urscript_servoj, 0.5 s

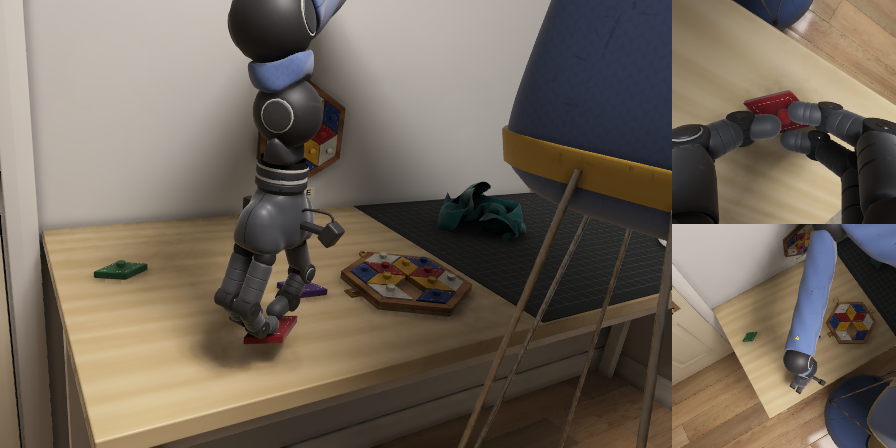R joints 84 -5 -116 116 -69 -17 109, 408 186 854, 1 1 -100, -18 98 1, 2, tips 0 -14 158, 15 13 160, -15 7 158. Torso joints 832. Base. Camera -49 601 1216, 62 -71 -34, -72 -69 12
servoj([1.4686, -0.0916, -2.0199, 2.0161, -1.2100, -0.2924, 1.9021])
rq_move(252)
set_thumb([0.000, -0.014, 0.158])
set_index([0.015, 0.013, 0.160])
set_middle([-0.015, 0.007, 0.158])
set_torso([0.832])
set_base([0.000, 0.000, 0.0000])

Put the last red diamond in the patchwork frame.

servoj([1.5210, 0.0919, -2.1005, 2.2064, -1.1526, -0.3566, 1.5585])
rq_move(255)
set_thumb([0.000, -0.012, 0.156])
set_index([0.015, 0.008, 0.158])
set_middle([-0.015, 0.008, 0.158])
set_torso([0.833])
set_base([0.000, 0.000, 0.0001])
